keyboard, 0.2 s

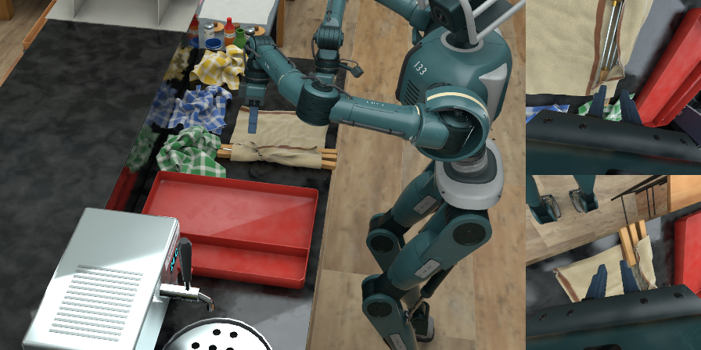R 173 1281 1654, -5 92 -39, -21 -39 -90, 24. L -13 1274 1596, -9 92 -38, -4 -38 -92, 25. Base. Camera 1359, 1 67 74, 100 -1 0

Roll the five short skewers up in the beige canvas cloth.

R> d8 w26 i6 q1 l1 z5 L> d17 r2 s10 i6 e1 l1
